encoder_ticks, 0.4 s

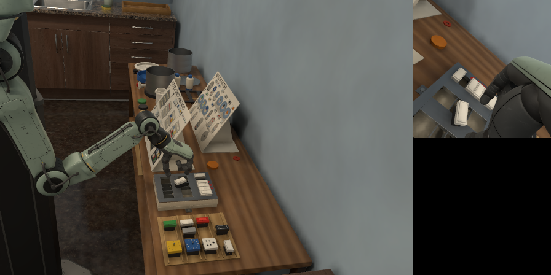R joints -82 8 114 -6 -84 7, 155 526 125, 1 3 -100, 29 96 3, 33, tips 19 20 149, 20 92 150, 8 53 90, -13 48 80. Torso joints 627. Base. Camera 1085 -116 927, -67 55 -49, 58 81 12
1115,2134,3347,1984,1097,2131,33,19,20,149,20,92,150,8,53,90,-13,48,80,627,0,0,2048

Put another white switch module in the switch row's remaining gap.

1149,2150,3287,2104,1141,1970,33,20,20,149,20,92,150,8,53,90,-13,49,80,627,0,0,2048
